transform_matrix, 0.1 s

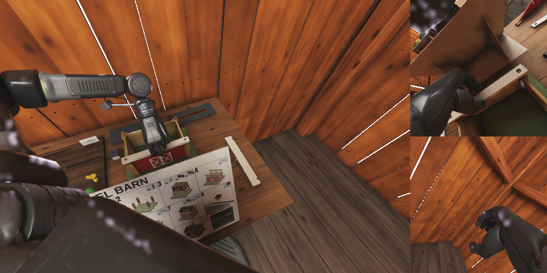R 408 -370 1291, 49 9 -86, 85 15 50, 40, tips 15 20 124, 21 74 125, 4 74 125, -12 75 122, -27 77 109. L 294 317 948, 6 5 -100, 71 70 8, 17, tips 15 -32 126, 22 -64 124, 3 -64 123, -10 -40 66, -22 -39 60. Base. Head 22 51. Camera 66 28 1425, 57 24 -79, 38 -93 0
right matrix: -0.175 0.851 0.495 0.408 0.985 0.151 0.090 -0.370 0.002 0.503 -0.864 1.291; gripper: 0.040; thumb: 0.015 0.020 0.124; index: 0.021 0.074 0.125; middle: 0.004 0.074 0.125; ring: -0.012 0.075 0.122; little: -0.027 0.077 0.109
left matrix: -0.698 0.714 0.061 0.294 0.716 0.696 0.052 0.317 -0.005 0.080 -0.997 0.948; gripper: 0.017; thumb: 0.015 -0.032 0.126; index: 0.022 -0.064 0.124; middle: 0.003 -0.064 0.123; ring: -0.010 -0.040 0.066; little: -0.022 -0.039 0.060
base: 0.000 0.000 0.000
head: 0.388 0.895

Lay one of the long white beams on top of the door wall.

right matrix: -0.175 0.852 0.494 0.408 0.985 0.150 0.090 -0.370 0.002 0.502 -0.865 1.291; index: 0.021 0.073 0.125; middle: 0.004 0.075 0.125
left matrix: -0.698 0.713 0.063 0.294 0.716 0.696 0.051 0.317 -0.007 0.081 -0.997 0.942; gripper: 0.002; thumb: 0.015 -0.049 0.121; index: 0.021 -0.058 0.122; middle: 0.004 -0.057 0.120; ring: -0.010 -0.040 0.067
head: 0.387 0.893
